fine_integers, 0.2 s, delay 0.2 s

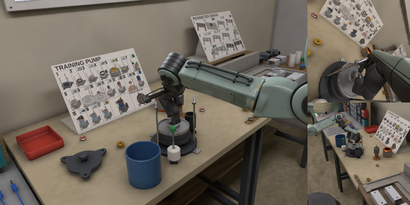R 487 36 99, -5 -25 -97, 96 -29 3, 9, tips 22 35 129, 24 74 131, 8 54 76, -14 52 67. Base. Camera -148 509 516, 78 -48 -40, -55 -83 -6
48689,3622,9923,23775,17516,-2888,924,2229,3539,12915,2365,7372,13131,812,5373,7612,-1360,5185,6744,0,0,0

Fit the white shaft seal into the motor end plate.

48694,3626,9715,23769,17528,-2858,0,2244,3738,12813,2466,6975,12917,810,5266,8011,-1360,5086,7061,-1,0,0
